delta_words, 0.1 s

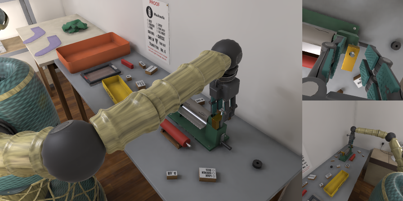R 216 549 633, 9 99 8, 57 2 -82, 41. Camera 722, -4 61 79, 100 6 0

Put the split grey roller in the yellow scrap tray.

R left 3 up 25 away 2 cw 2
